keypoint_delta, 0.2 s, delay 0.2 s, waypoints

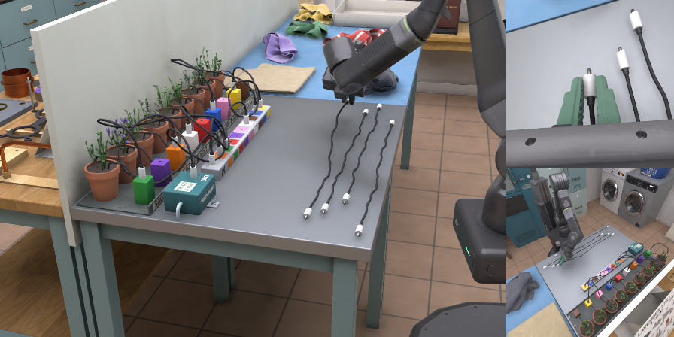R 249 580 1639, 20 73 65, 91 12 -41, 12. Base. Camera 640, -1 43 90, 100 3 0

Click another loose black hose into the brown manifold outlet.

R484479502505513482482514488 B500500500
